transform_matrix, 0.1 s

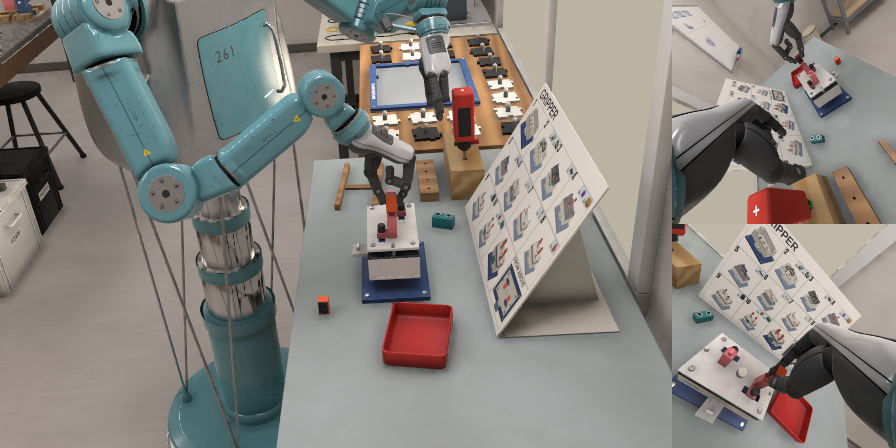R 455 -57 981, -2 -1 -100, 89 45 -2, 5, tips 15 31 124, 16 58 125, 7 45 63. L 393 242 1018, 0 0 -100, -64 77 0, 37, tips 15 -11 124, 15 -82 126, 6 -44 75. Base. Camera 1004 -1034 1599, -49 71 -51, 85 52 -9
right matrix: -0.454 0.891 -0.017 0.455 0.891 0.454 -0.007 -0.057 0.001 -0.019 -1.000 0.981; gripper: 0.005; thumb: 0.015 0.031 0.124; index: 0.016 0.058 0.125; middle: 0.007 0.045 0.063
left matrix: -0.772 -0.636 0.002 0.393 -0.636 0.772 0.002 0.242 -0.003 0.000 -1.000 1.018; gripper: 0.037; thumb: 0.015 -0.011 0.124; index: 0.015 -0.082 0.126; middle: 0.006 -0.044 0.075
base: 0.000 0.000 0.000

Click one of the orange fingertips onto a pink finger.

right matrix: -0.446 0.895 -0.022 0.455 0.895 0.446 -0.008 -0.058 0.002 -0.023 -1.000 0.980; gripper: 0.000; thumb: 0.018 0.057 0.114; index: 0.021 0.032 0.113; middle: 0.007 0.045 0.062
left thumb: 0.015 -0.012 0.124; index: 0.015 -0.083 0.126
